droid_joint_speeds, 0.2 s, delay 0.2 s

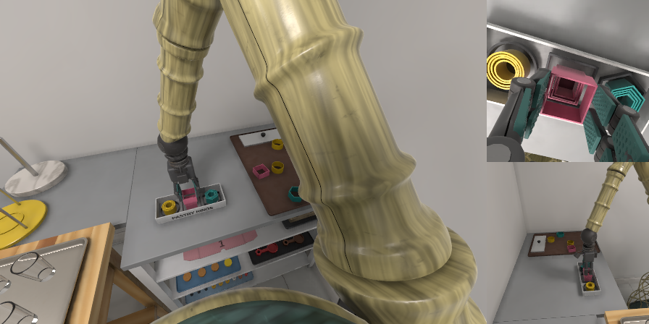R joints 143 -8 17 114 -8 -29 31, 641 -34 921, -2 0 -100, -9 -100 1, 50. Torso joints 623. Base. Head -24 41. Camera 127 -34 1479, 69 -31 -66, -41 -91 0

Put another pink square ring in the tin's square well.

[-0.02, -0.01, 0.00, 0.00, 0.00, 0.02, 0.00, 0.59, 0.000, 0.000, 0.000, 0.00, 0.00, 0.00]
